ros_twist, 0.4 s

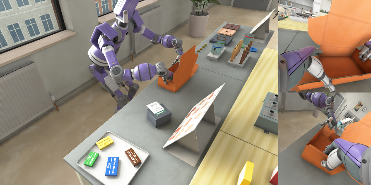R 558 -123 62, 2 7 -100, 19 98 7, 4, tips 15 38 123, 23 57 124, 6 57 124, -10 43 57. L 561 126 71, -12 -68 -72, -99 10 7, 96, tips 16 12 123, 25 -127 113, 1 -133 118, -10 -40 66. Base. Camera 970 -1257 925, -39 68 -62, 88 48 -3

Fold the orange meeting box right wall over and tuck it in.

right_twist: {linear: {x: 0.008, y: 0.004, z: -0.012}, angular: {x: -0.27, y: 0.06, z: 0.02}}
right_gripper: {position: 0.000}
right_thumb: {thumb_x: -0.003, thumb_y: -0.016, thumb_z: 0.008}
right_index: {index_x: 0.000, index_y: 0.007, index_z: 0.003}
right_middle: {middle_x: 0.001, middle_y: 0.007, middle_z: 0.003}
right_ring: {ring_x: 0.000, ring_y: 0.000, ring_z: -0.003}
left_twist: {linear: {x: 0.000, y: 0.000, z: 0.000}, angular: {x: 0.00, y: 0.00, z: 0.00}}
left_gripper: {position: 0.096}
left_thumb: {thumb_x: 0.002, thumb_y: -0.013, thumb_z: 0.005}
left_index: {index_x: 0.017, index_y: 0.001, index_z: 0.002}
left_middle: {middle_x: 0.013, middle_y: -0.035, middle_z: -0.014}
left_ring: {ring_x: 0.000, ring_y: 0.000, ring_z: 0.000}
cmd_vel: {linear: {x: 0.000, y: 0.000}, angular: {z: 0.000}}
